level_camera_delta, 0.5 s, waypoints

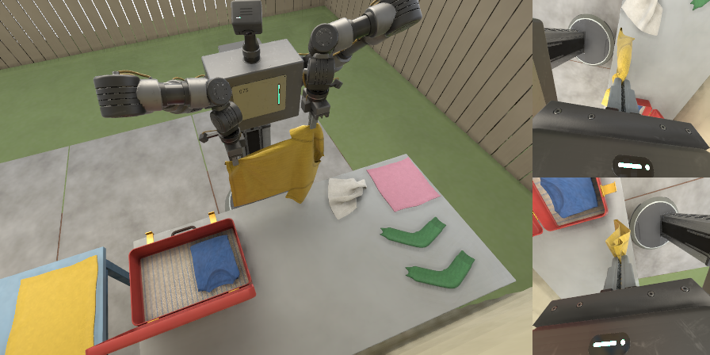R -135 742 591, 0 100 0, -33 0 94, 3. L 144 663 688, 0 100 0, 33 0 -94, 3. Base. Camera 1146, -2 82 57, 100 3 0

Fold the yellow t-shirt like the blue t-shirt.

R508526477501500499497 L509525478500500501497 B500500500
